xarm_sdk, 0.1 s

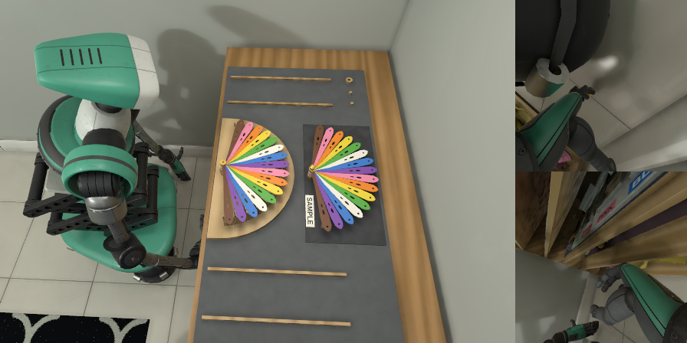R 380 -88 302, -20 98 -5, 92 17 -35, 33, tips 15 23 125, 24 71 125, 6 70 126, -10 40 66, -21 39 60. L 254 348 87, 53 62 -58, 2 68 73, 96, tips 15 36 107, 23 -130 107, 2 -130 108, -13 -131 104, -31 -125 83. Base. Camera 521 -786 1768, 6 52 -85, 99 -12 -1
right.set_servo_cartesian([380.3, -88.0, 301.6, -98.3, -69.6, 19.5])
right.set_gripper_position(289)
right.move_thumb(15.0, 22.9, 124.6)
right.move_index(23.7, 70.7, 125.5)
right.move_middle(6.0, 70.4, 125.5)
right.move_ring(-9.8, 40.3, 66.2)
right.move_little(-21.0, 39.3, 59.7)
left.set_servo_cartesian([254.1, 348.4, 86.5, 128.5, 20.4, 154.9])
left.set_gripper_position(850)
left.move_thumb(15.5, 36.2, 106.6)
left.move_index(23.1, -129.9, 106.9)
left.move_middle(2.0, -130.4, 107.5)
left.move_ring(-12.6, -130.8, 104.5)
left.move_little(-31.2, -124.9, 83.0)
base.move(0.0, 0.0, 0.0)

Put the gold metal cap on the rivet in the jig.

right.set_servo_cartesian([380.3, -88.0, 301.7, -98.3, -69.6, 19.5])
right.set_gripper_position(288)
right.move_thumb(15.1, 22.8, 124.7)
right.move_index(23.7, 70.9, 125.5)
right.move_middle(6.8, 70.1, 125.1)
right.move_ring(-9.8, 40.4, 66.3)
right.move_little(-20.7, 39.3, 59.7)
left.set_servo_cartesian([261.0, 354.9, 110.1, 128.5, 20.7, 154.9])
left.move_thumb(15.5, 36.2, 106.4)
left.move_index(10.6, -128.0, 106.8)
left.move_middle(15.0, -130.2, 107.5)
left.move_ring(-12.3, -131.4, 104.1)
left.move_little(-31.1, -124.9, 82.9)
base.move(0.0, -0.1, 0.0)
